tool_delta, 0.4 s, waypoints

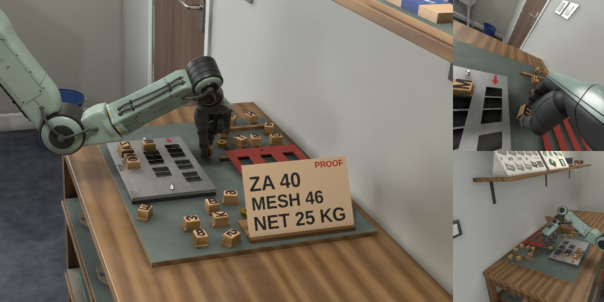R -9 766 1740, 0 100 3, 26 -3 97, 11, tips 19 35 148, 21 78 150, 8 52 79, -14 49 71. Base. Camera 819, 2 41 91, 100 -5 0

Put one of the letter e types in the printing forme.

R527490468500499523489t501512497i501488496m500501497r500501496 B500500500
